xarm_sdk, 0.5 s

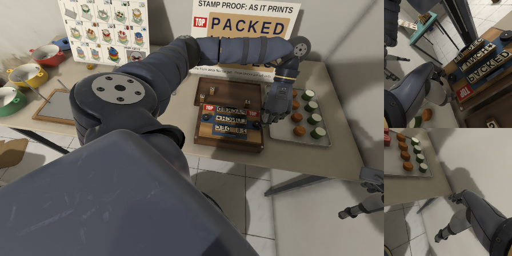R 458 -147 110, 0 0 -100, 100 0 0, 96, tips 15 -12 123, 21 106 124, 4 106 125, -13 107 122, -28 104 102. L 470 173 79, 0 0 -100, 74 67 0, 24, tips 16 -22 124, 14 -79 126, 6 -43 74, -10 -40 66, -21 -39 59. Base. Head 56 60. Camera 88 55 548, 28 41 -87, 83 -56 0
right.set_servo_cartesian([458.2, -147.0, 110.1, -179.9, 0.0, 90.0])
right.set_gripper_position(850)
right.move_thumb(14.9, -12.0, 123.1)
right.move_index(21.1, 105.7, 124.2)
right.move_middle(3.9, 106.3, 125.3)
right.move_ring(-12.5, 106.7, 121.6)
right.move_little(-28.1, 104.4, 102.2)
left.set_servo_cartesian([469.6, 172.6, 79.4, 179.9, 0.2, 132.0])
left.set_gripper_position(208)
left.move_thumb(15.5, -22.4, 124.1)
left.move_index(13.5, -78.6, 125.9)
left.move_middle(6.5, -43.3, 73.8)
left.move_ring(-9.9, -40.1, 66.1)
left.move_little(-21.0, -38.8, 59.3)
base.move(0.0, 0.0, 0.0)
head.move(56.0, 60.0)

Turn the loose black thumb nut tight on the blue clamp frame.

right.set_servo_cartesian([457.9, -146.7, 110.4, -180.0, 0.0, 90.0])
left.set_servo_cartesian([455.9, 176.4, 79.4, 180.0, 0.2, 131.8])
left.set_gripper_position(186)
left.move_thumb(15.7, -22.8, 124.1)
left.move_index(15.1, -73.0, 126.1)
left.move_middle(6.4, -43.3, 73.8)
left.move_ring(-9.9, -40.1, 66.3)
left.move_little(-20.8, -39.3, 59.0)
head.move(55.9, 60.0)
